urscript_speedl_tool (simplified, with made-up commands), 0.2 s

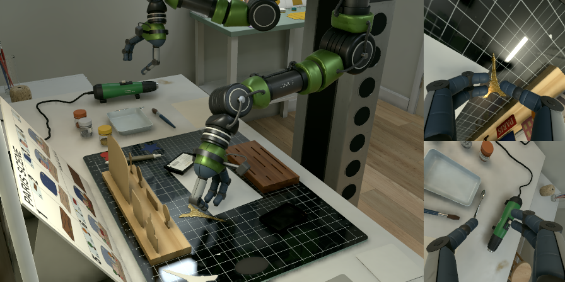R -241 477 1416, -53 85 -3, -74 -44 51, 57, tips 0 -38 145, 12 36 146, -12 36 146. L -6 601 813, -5 100 -8, -50 -10 -86, 16, tips 0 17 130, 12 -16 131, -12 -16 131. Base. Camera 634, 0 47 88, 100 0 0

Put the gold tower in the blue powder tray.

right: speedl(in_tool([0.000, 0.000, 0.000, 0.00, 0.00, 0.00]), a=5)
right: rq_move(139)
right: set_thumb([0.000, 0.000, 0.000])
right: set_index([0.000, 0.000, 0.000])
right: set_middle([0.000, 0.000, 0.000])
left: speedl(in_tool([-0.003, -0.002, 0.010, 0.00, 0.00, 0.00]), a=5)
left: rq_move(223)
left: set_thumb([0.000, 0.000, 0.000])
left: set_index([0.000, 0.000, 0.000])
left: set_middle([0.000, 0.000, 0.000])
set_base([0.000, 0.000, 0.00])
